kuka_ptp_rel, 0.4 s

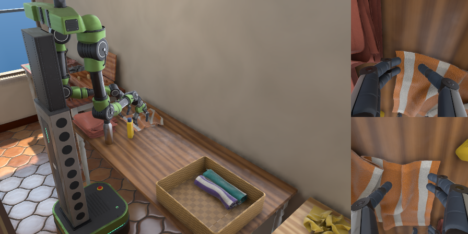R joints -29 -2 90 -23 -53 -143, 469 -45 846, 0 0 -100, -100 0 0, 74, tips 0 -46 146, 12 46 147, -12 43 147. L joints -15 -12 98 -13 -47 -160, 440 146 839, 0 0 -100, 100 0 0, 35, tips 0 27 146, 12 -26 146, -12 -26 147. Torso joints 757. Base. Camera -562 -1626 1920, 57 66 -48, 76 -65 1

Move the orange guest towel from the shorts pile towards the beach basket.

R: PTP_REL {A1 -0.51, A2 -1.00, A3 1.26, A4 -0.24, A5 -0.44, A6 0.45}
R: GRIP(38.4)
R: SET_thumb({thumb_x 0.0, thumb_y 14.7, thumb_z 0.0})
R: SET_index({index_x 0.0, index_y -14.3, index_z 0.0})
R: SET_middle({middle_x 0.0, middle_y -13.2, middle_z 0.0})
L: PTP_REL {A1 -0.30, A2 0.38, A3 -0.19, A4 -0.20, A5 -0.26, A6 0.33}
L: GRIP(35.2)
